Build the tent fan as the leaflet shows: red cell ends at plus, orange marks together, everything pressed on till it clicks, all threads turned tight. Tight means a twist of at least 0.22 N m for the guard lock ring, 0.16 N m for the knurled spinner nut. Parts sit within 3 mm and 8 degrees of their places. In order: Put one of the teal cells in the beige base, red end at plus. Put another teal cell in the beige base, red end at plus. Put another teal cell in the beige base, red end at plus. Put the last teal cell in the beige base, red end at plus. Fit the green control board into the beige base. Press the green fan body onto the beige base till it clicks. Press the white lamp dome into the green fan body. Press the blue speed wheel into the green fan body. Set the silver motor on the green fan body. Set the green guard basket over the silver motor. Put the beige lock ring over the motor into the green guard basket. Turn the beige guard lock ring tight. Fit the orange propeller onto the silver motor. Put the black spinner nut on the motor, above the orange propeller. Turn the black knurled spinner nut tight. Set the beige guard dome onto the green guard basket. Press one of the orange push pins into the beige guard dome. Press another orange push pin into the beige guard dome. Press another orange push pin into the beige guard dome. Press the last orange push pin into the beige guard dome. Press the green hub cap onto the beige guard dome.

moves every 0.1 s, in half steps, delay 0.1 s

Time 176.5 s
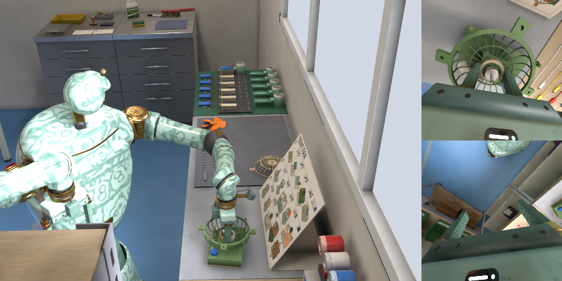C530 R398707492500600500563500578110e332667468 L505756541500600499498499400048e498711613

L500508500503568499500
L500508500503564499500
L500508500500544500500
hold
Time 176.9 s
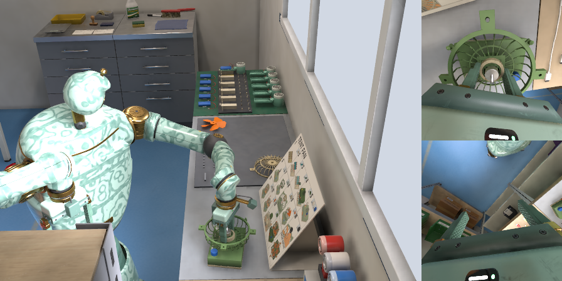C530 R398707492500600500563500578110e332667468 L505756541500600499452499412049e498714613

hold
hold
L497506501502508501510
L497506501502508501509
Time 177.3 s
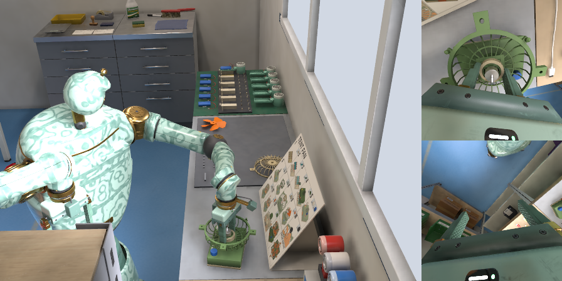C530 R398707492500600500563500578110e332667468 L505757541500600498447499415049e497714613

hold
L497502501
L497494501
L497480501
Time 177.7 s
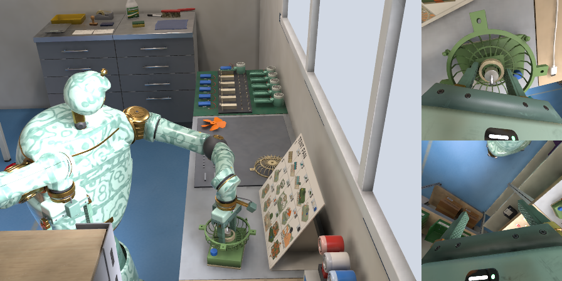C530 R399707492500600500563500578110e332667468 L505757541500600499444499417058e497714613

L500454500
L500428500
L500412513501496498500
L499412535499488497500
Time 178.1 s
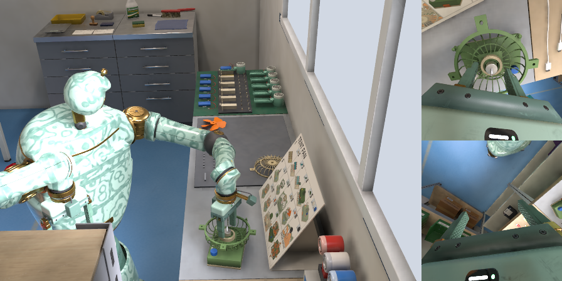C530 R399707492500600500563500578110e332667468 L505748541500600499444499417058e498708612

L498432562499478497500
L499460585499470497500
L498484600499464497500
L499496604499464497500
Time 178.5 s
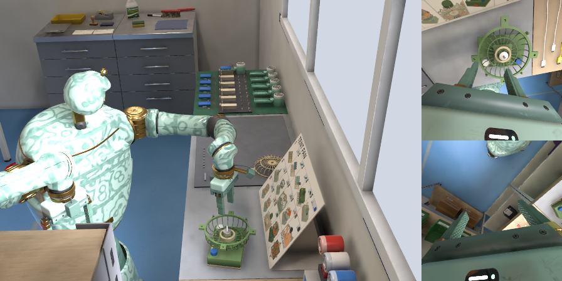C530 R399707492500600500563500578110e332667468 L505734553503600498456500410058e502697624

L498502606499464497500
L498506606499464496500
L498508606499464496500
L498508608501464496500
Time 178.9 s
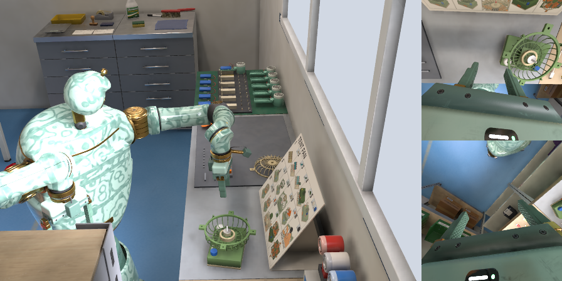C530 R399707492500600500563500578110e332667468 L505734576507600498482499402058e501695647

L498508608501462496500
L498508606501462496500
L497510606501464496500
L496510608501464496500
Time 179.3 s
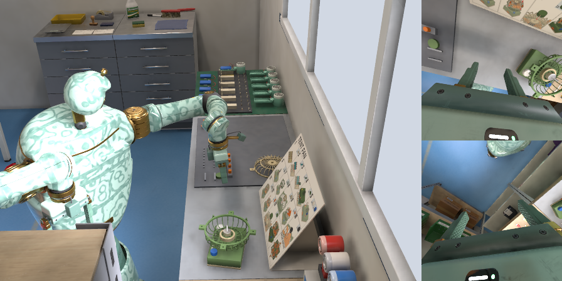C530 R399707492500600500563500578110e332667468 L504735598511599500509499400058e493695669

L498510608504464495500
L498510608504464495500
L496510608503464497500
L496510608503464497500
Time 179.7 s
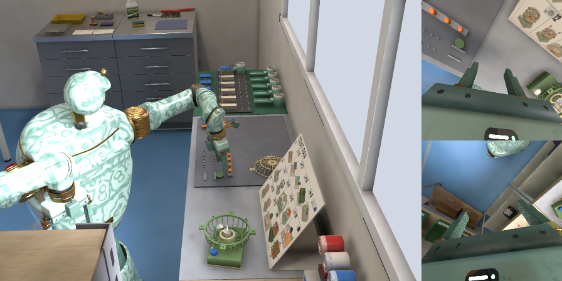C530 R399707492500600500563500578110e332667468 L504738621514599504535499406058e479695688

L496510608504464495500
L494510607504464495500
L494510607505464497500
L495510605505464497500e420504536
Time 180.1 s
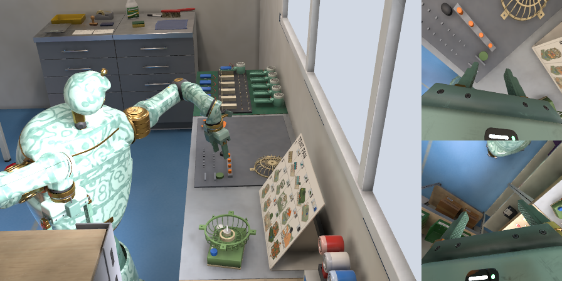C530 R399707492500600500563500578110e332667468 L503740644515598510559499419058e460694702

L495510605505464497500e422506530
L495510605506464495500e426506523
L494510607506464495500e432506517
L495512605505466497500e440508513
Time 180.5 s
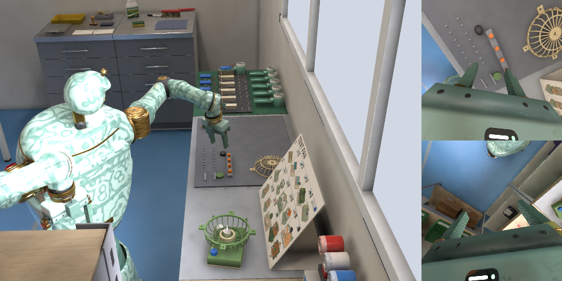C530 R399707492500600500563500578110e332667468 L501742667514598517579499438058e442695708

L495512605505466497500e447508509
L493512605505464497500e455508505
L493510605507464498500e463508503
L493510605507464498500e475508501
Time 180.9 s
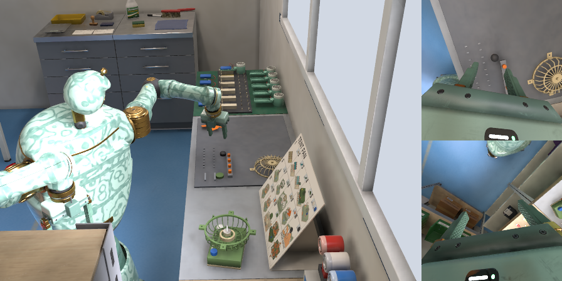C530 R399707492500600500563500578110e332667468 L500745690510597523592499461058e430697711

L492512606507464498500e477508501
L492512606506464500500e487508500
L493510605506466500500e494508500
L493512603506466500500e498510499
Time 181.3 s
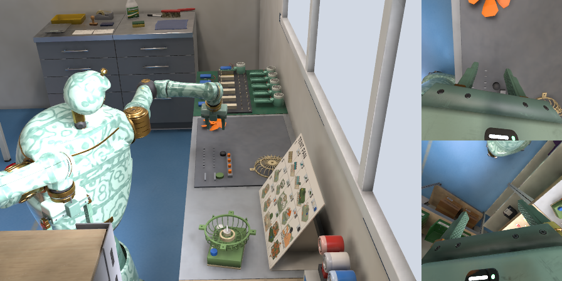C530 R399707492500600500563500578110e332667468 L498748713504596529599500487058e425699711

L491512602507464498500e511510499
L491512602506464500500e517508499
L493512603506464500500e528508498
L493514603508466500500e532506497
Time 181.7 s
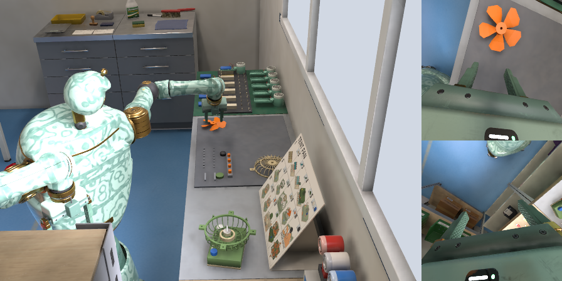C530 R399707492500600500563500578110e332667468 L496751735495595532599500514058e426701711

L493518598508466500500e541508496
L493522590506468502500e550510493
L498526568506476502500
L501526536504486499500
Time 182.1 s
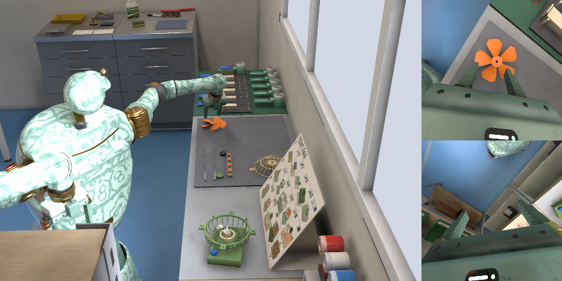C530 R398707492500600500563500578110e332667468 L493755757485593532592501539058e435703710

L502520513
hold
L504500501
hold
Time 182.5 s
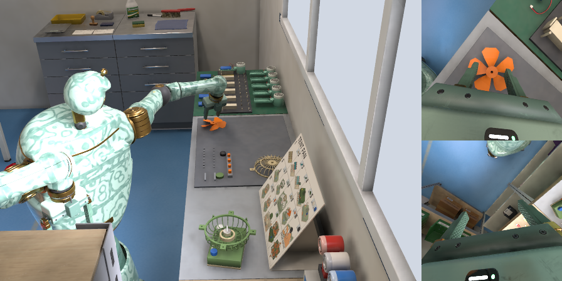C530 R399707492500600500563500578110e332667468 L493760762483593533589500545058e439704709

hold
L500500500500500500479
hold
hold
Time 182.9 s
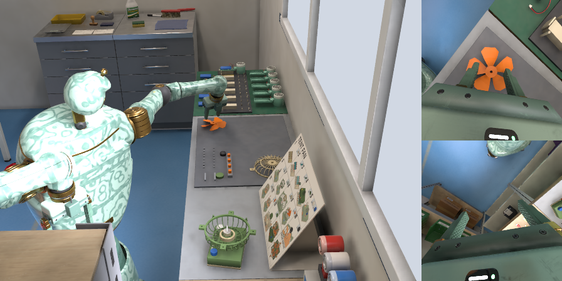C530 R399707492500600500563500578110e332667468 L493760762483593533589500545040e439704709

hold
L500502500
L504508499
L506518500502502501500
